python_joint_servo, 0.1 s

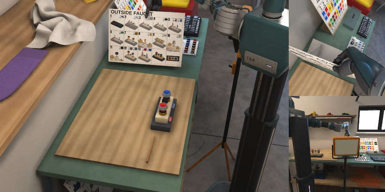R joints 104 142 -82 68 -112 88 -99, -102 -760 306, 53 4 -85, -75 -44 -49, 0, tips 15 36 124, 23 48 125, 6 50 123, -10 43 56, -22 41 52. Torso joints 903. Base. Camera 1252 491 1152, -58 -55 -60, -68 73 0
arm.servo_j([1.812, 2.475, -1.425, 1.194, -1.950, 1.543, -1.733])
arm.gripper.move(0.000)
arm.move_thumb(0.015, 0.036, 0.124)
arm.move_index(0.023, 0.048, 0.125)
arm.move_middle(0.006, 0.050, 0.123)
arm.move_ring(-0.010, 0.043, 0.056)
arm.move_little(-0.022, 0.041, 0.052)
torso.move(0.903)
base.move(0.000, 0.000, 0.000)

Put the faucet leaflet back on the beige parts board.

arm.servo_j([1.802, 2.472, -1.412, 1.189, -1.939, 1.549, -1.754])
arm.move_thumb(0.018, 0.055, 0.117)
arm.move_index(0.021, 0.039, 0.120)
arm.move_middle(0.006, 0.045, 0.120)
arm.move_little(-0.022, 0.041, 0.051)
